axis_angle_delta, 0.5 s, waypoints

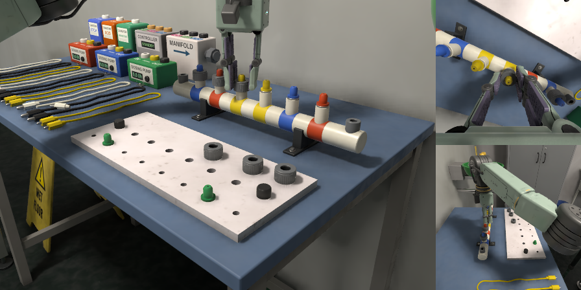R 779 -104 894, 0 0 -100, -45 89 0, 29. Base. Camera 252 -593 1099, 62 66 -43, 72 -69 -2

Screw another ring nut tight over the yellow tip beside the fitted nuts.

position: 0.0 0.0 0.0; rotation: 0.00 0.00 -1.00 57.0; gripper: 3.9
base: 0.0 0.0 0.0
